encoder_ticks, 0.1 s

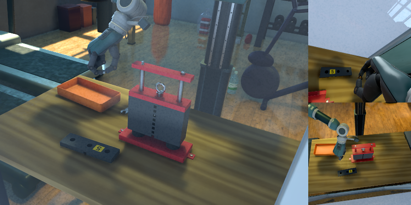R joints 89 53 -115 113 -141 72 -73, 530 -221 1034, 0 1 -100, 87 -50 -1, 2, tips 18 34 106, 18 58 108, 6 45 62, -10 42 56, -22 41 51. Torso joints 879. Base. Camera 1184 241 1395, -80 -35 -49, -44 90 7
3056,2655,734,3332,447,2869,1214,2,18,34,106,18,58,108,6,45,62,-10,42,56,-22,41,51,879,0,0,2048

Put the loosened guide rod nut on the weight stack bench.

2997,2571,757,3192,526,2989,1424,0,19,40,103,19,52,105,7,45,62,-10,42,57,-21,41,52,877,0,0,2048
